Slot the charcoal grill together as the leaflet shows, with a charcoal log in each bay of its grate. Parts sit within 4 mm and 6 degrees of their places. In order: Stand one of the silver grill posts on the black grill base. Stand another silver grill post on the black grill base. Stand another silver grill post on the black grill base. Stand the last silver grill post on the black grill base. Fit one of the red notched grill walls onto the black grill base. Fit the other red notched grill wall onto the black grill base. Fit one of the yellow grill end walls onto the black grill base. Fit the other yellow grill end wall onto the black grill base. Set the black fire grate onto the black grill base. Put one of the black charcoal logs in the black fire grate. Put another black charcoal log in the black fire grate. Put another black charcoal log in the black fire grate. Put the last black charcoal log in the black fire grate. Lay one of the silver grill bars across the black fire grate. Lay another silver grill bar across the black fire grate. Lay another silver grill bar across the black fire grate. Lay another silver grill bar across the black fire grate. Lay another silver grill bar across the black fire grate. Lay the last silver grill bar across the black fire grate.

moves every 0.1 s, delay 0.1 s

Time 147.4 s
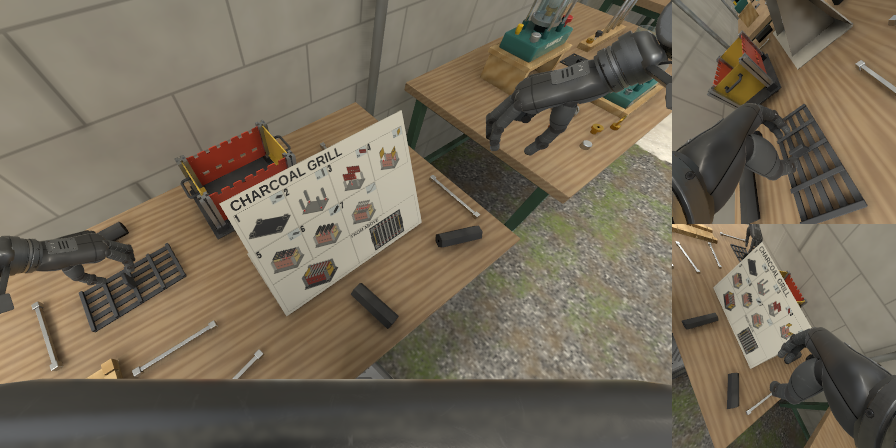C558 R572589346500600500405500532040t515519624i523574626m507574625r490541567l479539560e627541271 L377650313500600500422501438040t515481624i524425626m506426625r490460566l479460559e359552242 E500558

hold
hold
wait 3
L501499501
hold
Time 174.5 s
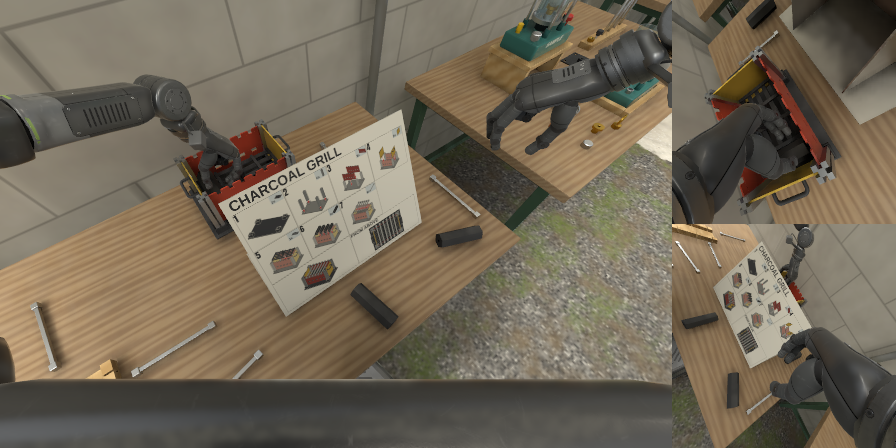C558 R572588345500600500405500532040t515519624i523574626m507574625r490541567l479539560e627540270 L428635365471592473427461444035t515478624i524429625m506428626r490459563l478461558e389553302 E500558

L502491502r500500502
L500496500r500500502
Lr500501501
hold
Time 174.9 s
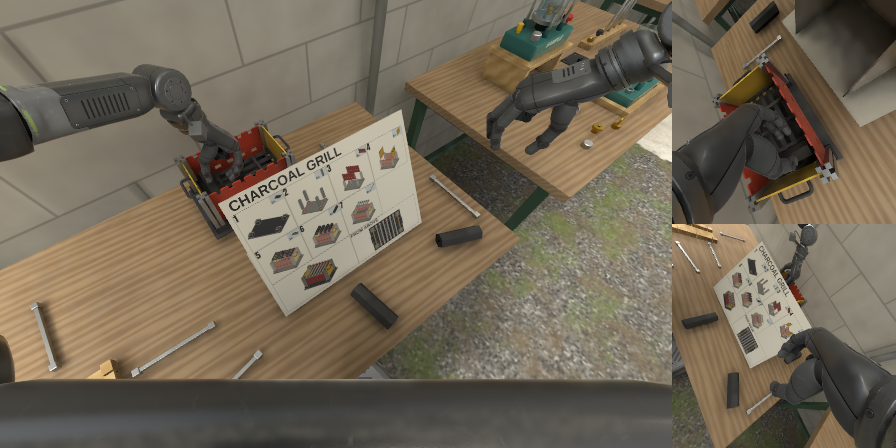C558 R572588345500600500405500532040t515519624i523574626m507574625r490541567l479539560e627540270 L429632366471592473427461444035t515478624i524429625m506428626r490459566l479461560e390552303 E500558

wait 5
R498503499500502499500t500495500i500505500m500505500 L499497499t500502500i500497500m500497500
R497509499499505498500t500489500i500511500m500511500 L499492499
R496518500498510496500t500487500i500512500m499513500 L499482498501499499500t500502500e495489496
R494525500498513494500 L498471496501498498500e491482492
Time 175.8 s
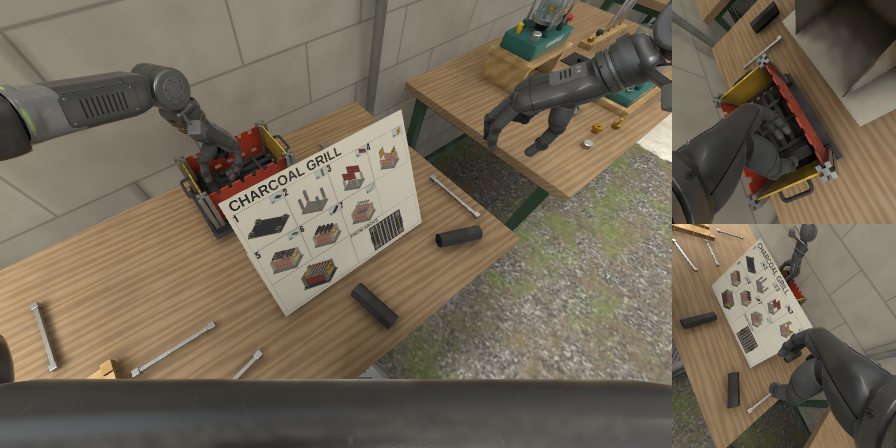C558 R571590345501600500406501535049t515515625i524579626m507579625r490541567l479539560e627541270 L429631366471592473427461444038t515479624i524427625m506426626r490460566l479461560e390551303 E500558

R493531501497516493500 L496462492503494497500
R492534501496518493500m500501500 L494456488505490495500
R493537501496519493500 L492456483508487493500
R493536501496519493500 L491456479509486492500
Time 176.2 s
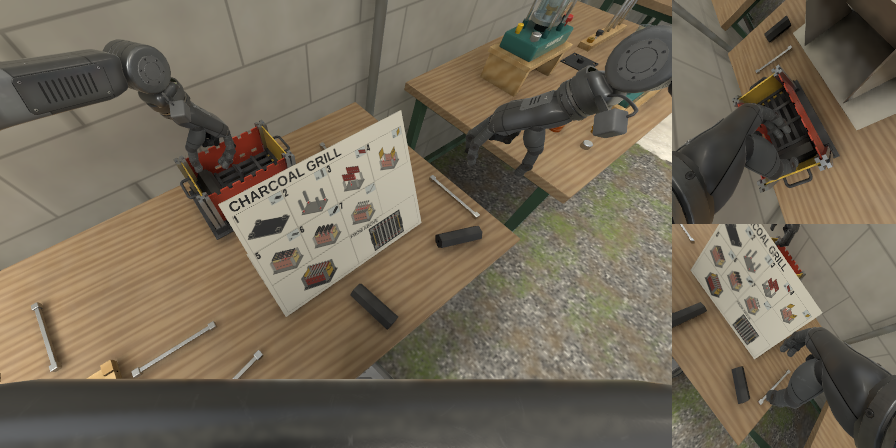C558 R569602346509599494416511553066t515506625i524587626m506588625r490541567l479539560e626541272 L428618364477594475430466437040t515480624i524426625m506425626r490460566l479461560e383544297 E500558

R494536502495519493500 L491457476510485492500
R494536502494519493500 L490459475510484493500
R495537503494519494500e486502523 L490461474511484493500
R495536503494519495500e485502524 L490465474511485494500e478498455
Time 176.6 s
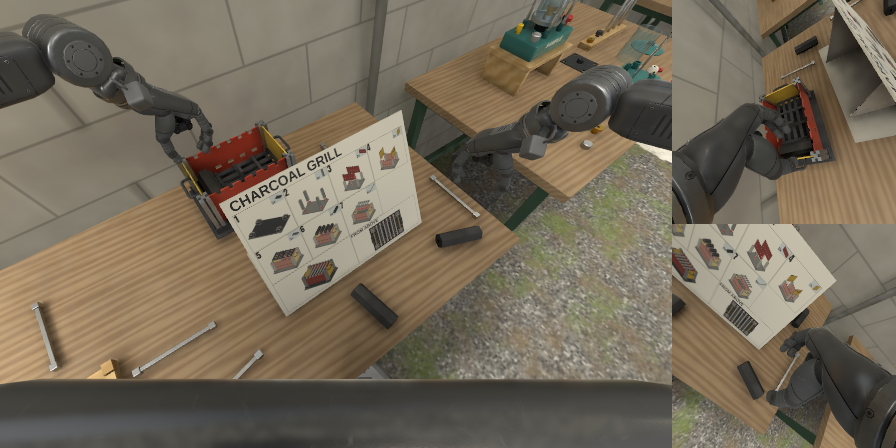C558 R567617347515597483434523571067t515506624i524587626m506588625r490541567l479539560e623543280 L425602356491599486442483420040t515480624i524426625m506425626r490460566l479461560e371540281 E500558

R496537502493519495500 L492471476509487495500
R496536502493519495500 L494476480507490497500
R497538502493519496500 L496486486504493498500
R497537502493518497500 L498493493
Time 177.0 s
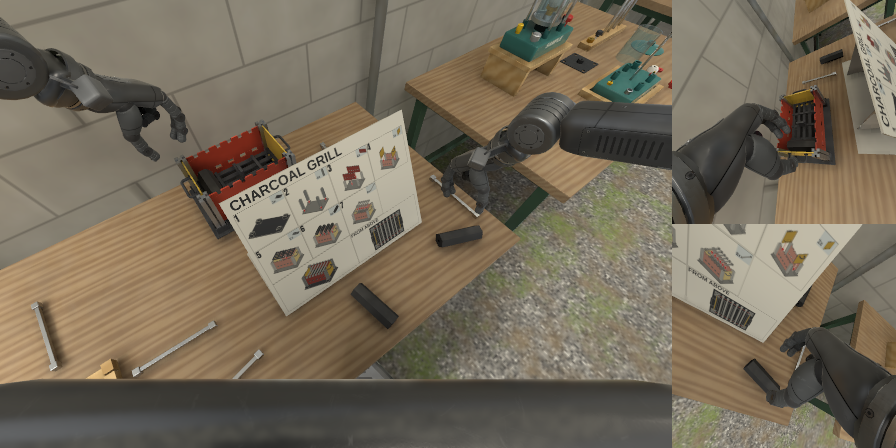C558 R566632348516594470456534583067t515506624i524587626m506588625r490541567l479539560e616545289 L422590348499600498457498410040t515480624i524426625m506425626r490460566l479461560e364540265 E500558

R498535502494515497500 L499497497501499500500
R498531502495512498500e484513516
R499524500497508499500e489511510 L500499499500500500500
R500518499e493508506
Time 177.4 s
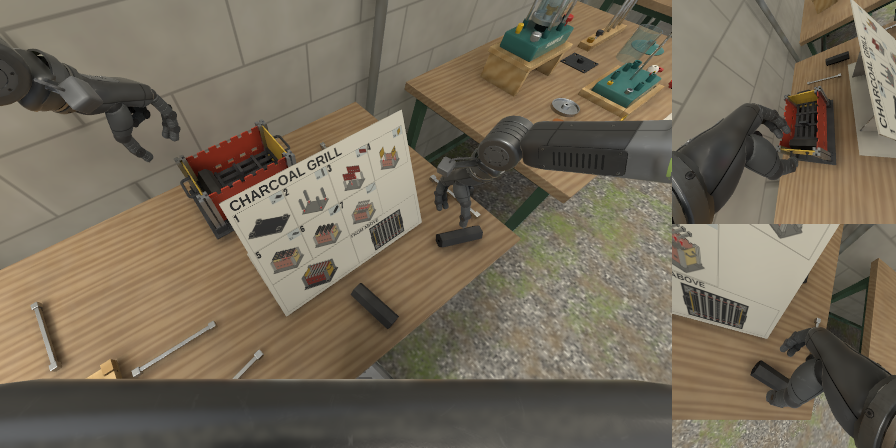C558 R564646348512590458476543587067t515506624i524587626m506588625r490541567l479539560e610551296 L421588346500600500460500408040t515480624i524426625m506425626r490460566l479461560e362541262 E500558

R501511499500502500500
R501505499
R500501499
hold
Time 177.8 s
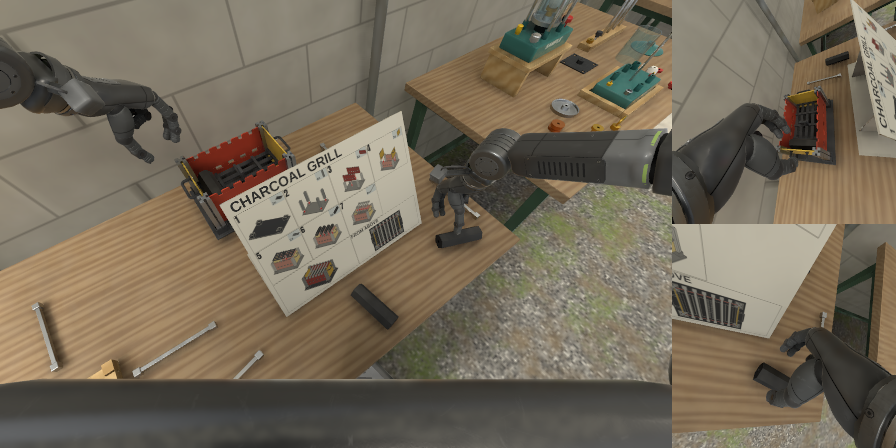C558 R564652348510590457480545587067t515506624i524587626m506588625r490541567l479539560e608554298 L421589346500600500460500408040t515480624i524426625m506425626r490460566l479461560e363541262 E500558

hold
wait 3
L502498499
hold
hold
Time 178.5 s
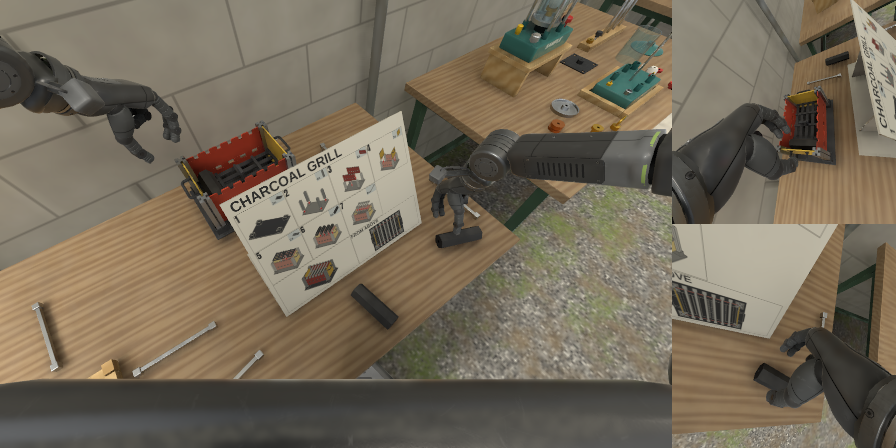C558 R564652348510590457479544587067t515506624i524587626m506588625r490541567l479539560e608554298 L421589346500600500460500408040t515480624i524426625m506425626r490460566l479461560e363541262 E500558

hold
R501502498t500503500i500499500m500497500
R502507495500499500500t500505500i500496500m500495500
R503514492m500495500
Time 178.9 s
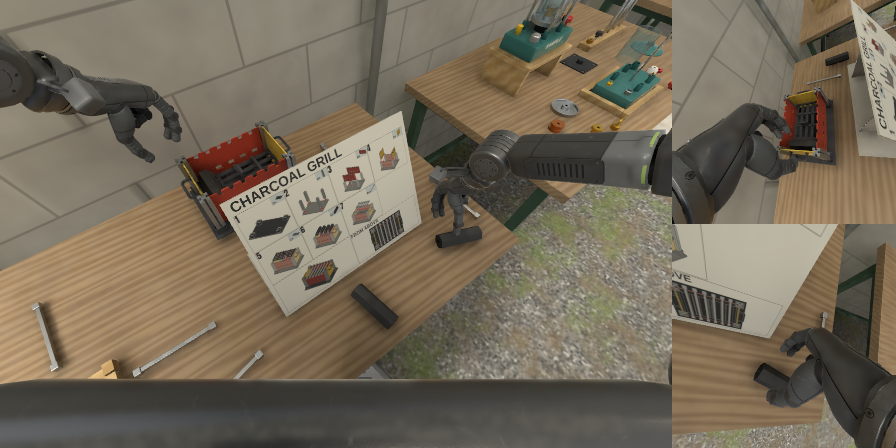C558 R564653348510590457479544587065t515507624i524587626m506586625r490541567l479539560e608554298 L422589346500600500460500408040t515480624i524426625m506425626r490460566l479461560e363540262 E500558

R503519489t500504500i500496500m500495500
R503521489t500504500i500496500m500495500
R503518490t500504500i500496500m500495500
R502512493t500504500i500496500m500495500e502511497
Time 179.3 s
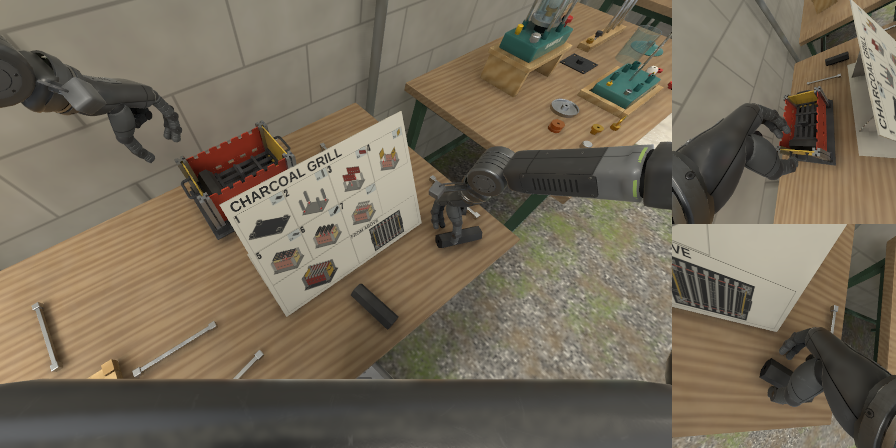C558 R565660344511589457479545587053t515512624i523581626m506580625r490541567l479539560e608558298 L422589346500600500460500408040t515480624i524426625m506425626r490460566l479461560e363541262 E500558

R501506496t500504500i500495500m500495500e503510496
Rt500504500i500495500m500495500
Rt500504500i500495500m500495500
Rt500504500i500494500m500495500
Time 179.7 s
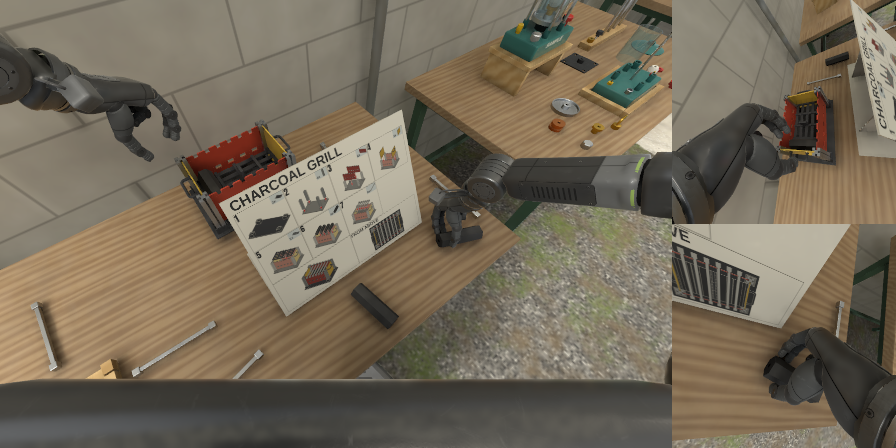C558 R566662343511590457479544587043t515517624i523575626m506574625r490541567l479539560e609560296 L422588346500600500460500408040t515480624i524426625m506425626r490460566l479461560e363540262 E500558

Rt500504500i500494500m500495500
Rt500504500i500494500m500495500
Rt500505500i500494500m500495500
Rt500505500i500494500m500499500
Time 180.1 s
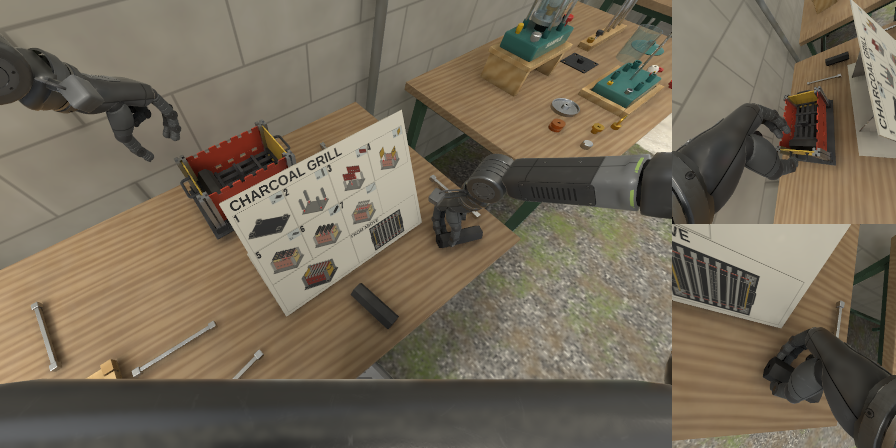C558 R566662343511590457479545587032t515521625i523568626m506568626r490541567l479539560e609560296 L422588346500600500460500408040t515480624i524426625m506425626r490460566l479461560e363540262 E500558

Rt500502499i500498499m500499499
Rt500508498i500496498m500496498r500500498l500500499
Rt501515497i499494498m500492498r500500497l500500497
Rt502519496i499491498m500491497
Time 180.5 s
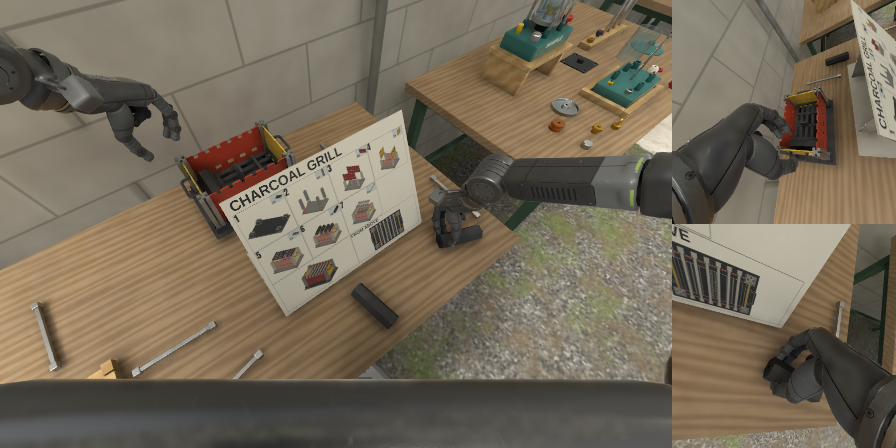C558 R566662343511590457479545587030t515522624i524567625m506567625r490541566l479539559e609560296 L422588346500600500460500408040t515480624i524426625m506425626r490460566l479461560e363540262 E500558

Rr500500497l501500497
Ri499490498m500491497r500500497
Rl501501498
Rr500500497l500500498
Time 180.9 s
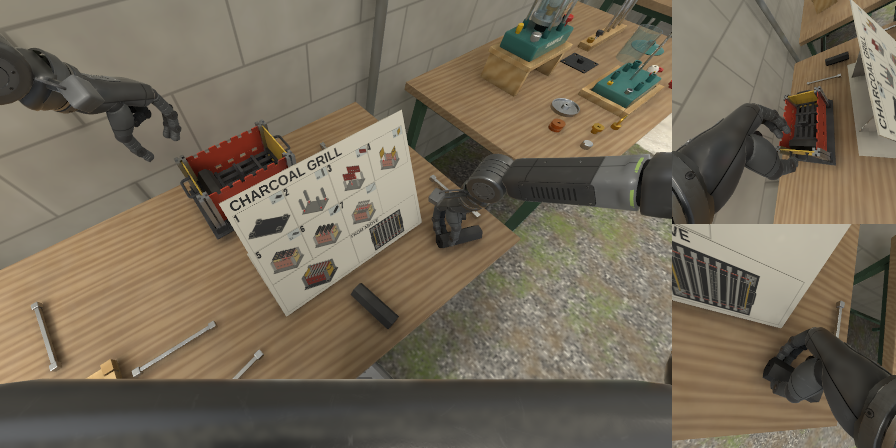C558 R566662343511590457479545587029t515523624i524566626m507567625r490541562l479540556e609560296 L422588346500600500460500408040t515480624i524426625m506425626r490460566l479461560e363540262 E500558

R501497499500499500500
R501492499r500500497l500500498
R502482501500498500500
R503470503500497500500
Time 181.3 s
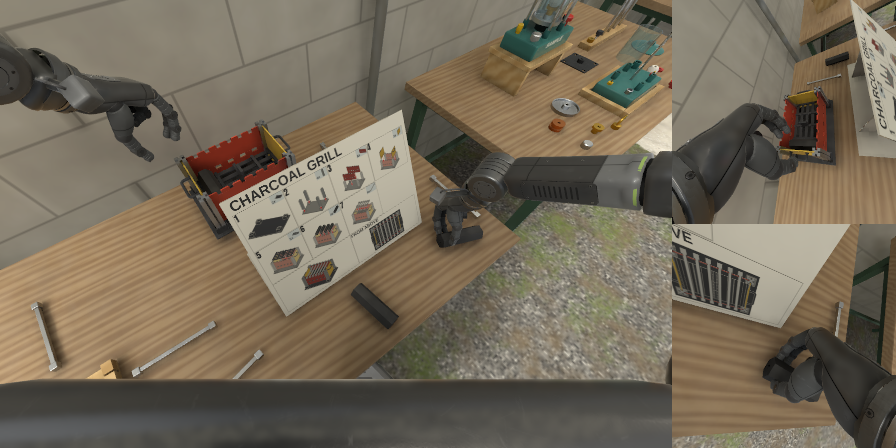C558 R566661343511589457478545587029t515523624i524566626m507567626r490540559l479540553e609560296 L422588346500600500460500408040t515480624i524426625m506425626r490460566l479461560e363540262 E500558

R504457505500495500500r500501498l500501498
R506446506500493501500
R507440508500492501500e511472490
R509439509500491501500r499501499l500501499
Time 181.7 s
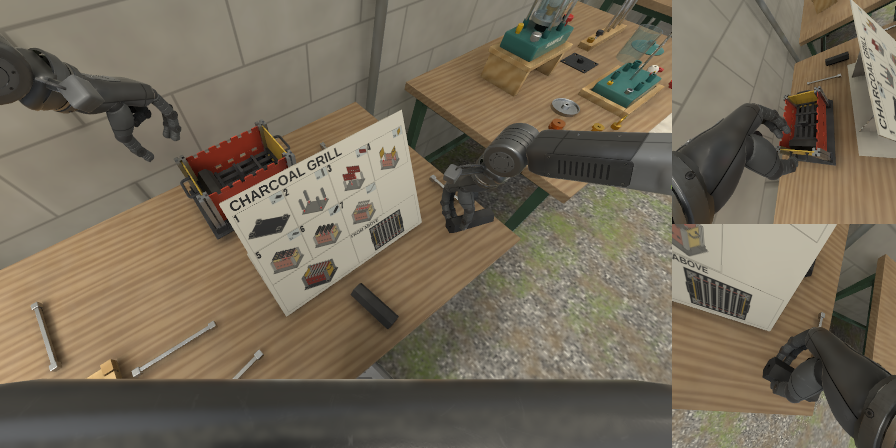C558 R568644345514590458471544585029t515522624i524566626m507567626r490541557l479541551e613553293 L422588346500600500460500408040t515480624i524426625m506425626r490460566l479461560e363540262 E500558

R509439510500491501500
R509438511500490501500
R510439511500490501500e503479494
R510439511500491501500e501479496
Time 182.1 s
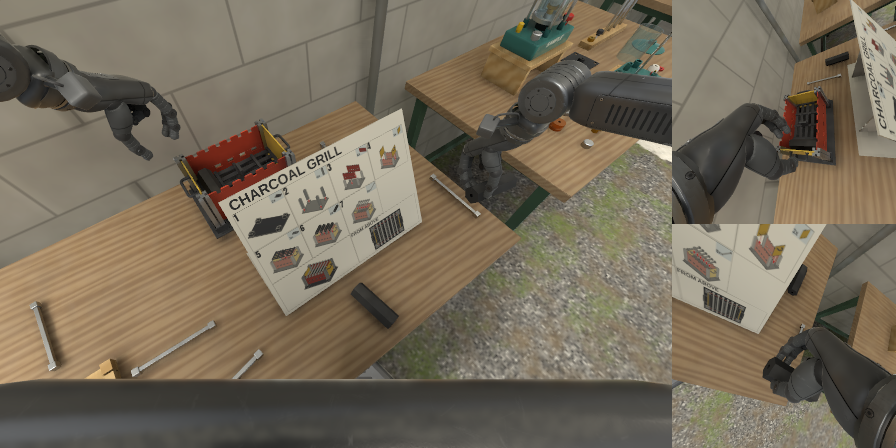C558 R571619350518590460460543581029t515522624i524566626m507567626r490542556l478542551e616543289 L422587346500600500460500408040t515480624i524426625m506425626r490460566l479461560e363540262 E500558

R510440511500491500500e499481498
R510442512500491500500e496482501
R510447511500492500500e495483502
R508455509500493501500e495486502
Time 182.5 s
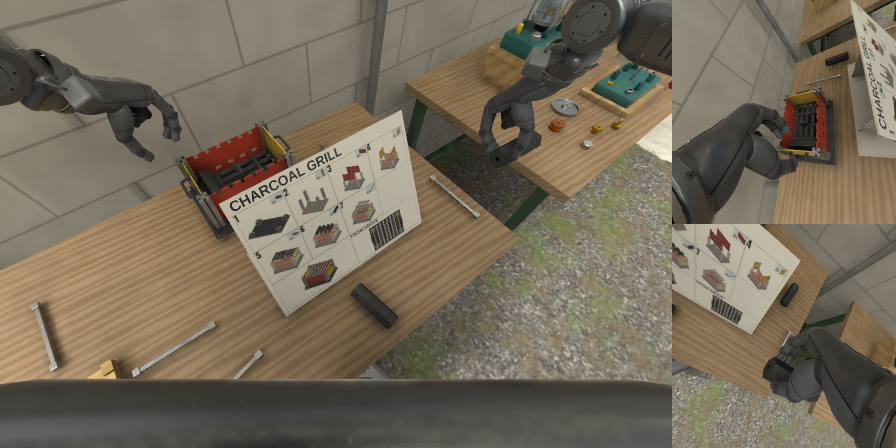C558 R576597355522590463450543575029t515522624i524566626m507567626r490542556l478542551e616536288 L422588346500600500460500408040t515480624i524426625m506425626r490460566l479461560e363540262 E500558

R505468506500495501500
R503482503500497500500
R502491501t503518495r500501499
hold
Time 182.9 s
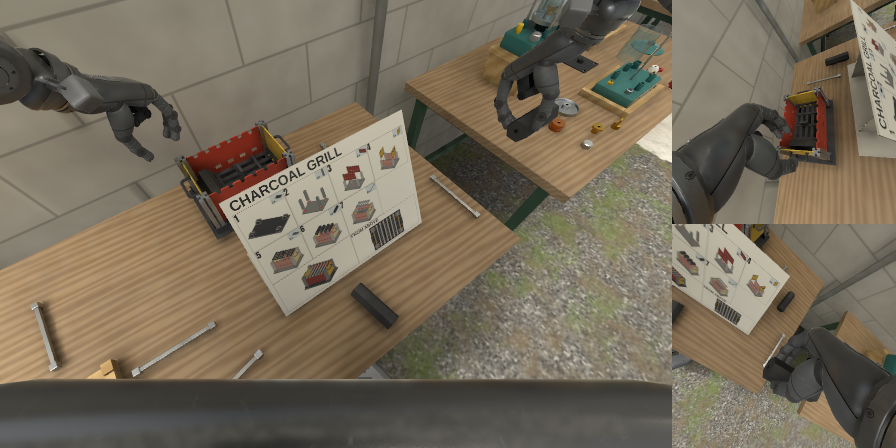C558 R577586357523591465445542572029t515523624i524566626m507567626r490542556l478542551e615532288 L422588346500600500460500408040t515480624i524426625m506425626r490460566l479461560e363540262 E500558

hold
hold
B500499502
B500498507
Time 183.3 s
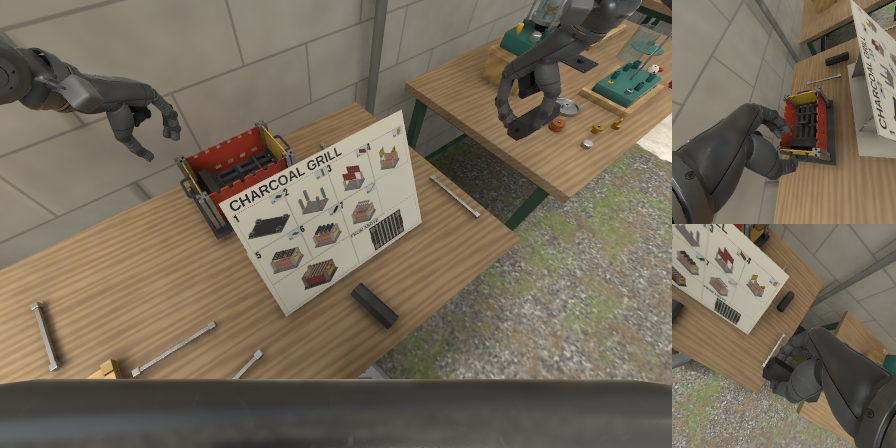C558 R578586357523591464445542572029t516523624i524566626m507567626r490543556l478542550e614532289 L422588346500600500460500408040t515480624i524426625m506425626r490460566l479461560e363540262 E500558

B500495516
B500493525
B500490533
B500488540
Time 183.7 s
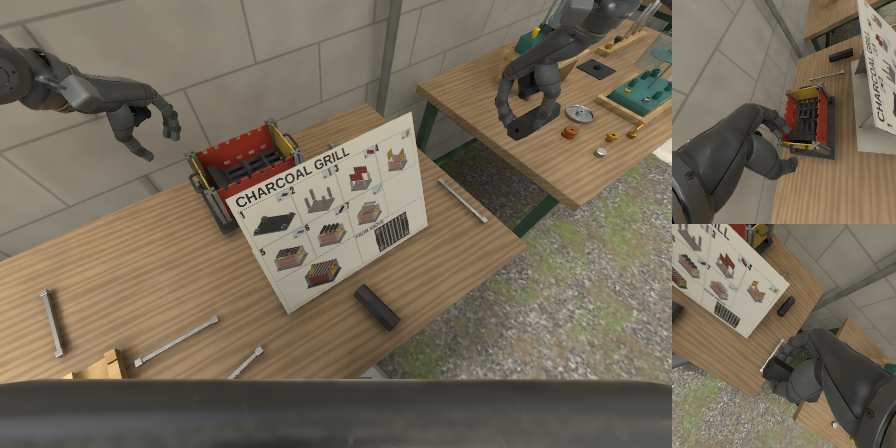C558 R578586357523591464445542572029t516523624i524566626m507567626r490543556l478542550e615532287 L422588346500600500460500408040t515480624i524426625m506425626r490460566l479461560e363540264 E500558

B501485547
B501483554
L501499499 B501481560
B501480565
